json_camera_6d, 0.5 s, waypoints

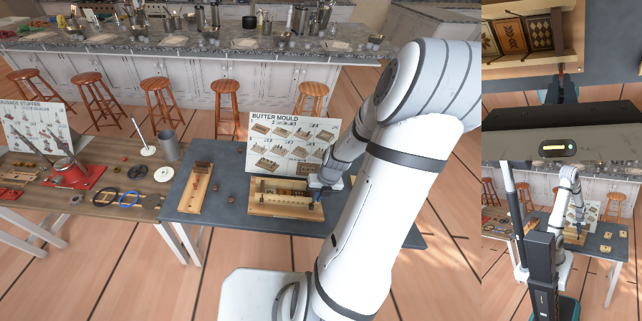R 295 146 746, 0 69 73, 99 8 -8, 5. Base. Camera 1563, 0 -69 -72
{"arm": {"position": [0.295, 0.146, 0.746], "rotation": [0.115, -0.721, 0.683, 0.993, 0.081, -0.081], "gripper": 0.005}, "base": [0.000, 0.000, 0.000]}

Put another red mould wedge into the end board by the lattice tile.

{"arm": {"position": [0.295, 0.150, 0.755], "rotation": [0.114, -0.721, 0.684, 0.993, 0.081, -0.081], "gripper": 0.000}, "base": [0.000, 0.000, 0.000]}
